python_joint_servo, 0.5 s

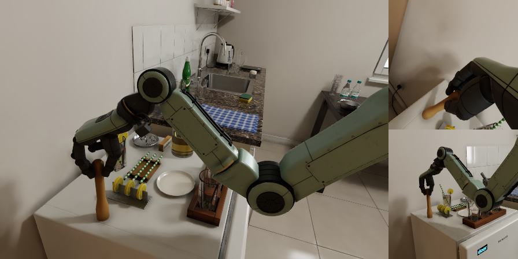R joints -3 32 100 10 -92 -13, 733 88 168, 8 0 -100, 94 34 8, 13, tips 20 39 148, 31 67 149, 8 74 149, -14 52 68. Torso joints 646. Camera 407 459 527, 22 -87 -45, -95 -29 9
arm.servo_j([-0.054, 0.558, 1.752, 0.169, -1.602, -0.234])
arm.gripper.move(0.013)
arm.move_thumb(0.020, 0.039, 0.148)
arm.move_index(0.031, 0.067, 0.149)
arm.move_middle(0.008, 0.074, 0.149)
arm.move_ring(-0.014, 0.052, 0.068)
torso.move(0.646)

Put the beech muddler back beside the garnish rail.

arm.servo_j([-0.054, 0.557, 1.751, 0.169, -1.601, -0.234])
arm.gripper.move(0.019)
arm.move_thumb(0.020, 0.034, 0.148)
arm.move_index(0.031, 0.072, 0.149)
arm.move_middle(0.008, 0.079, 0.150)
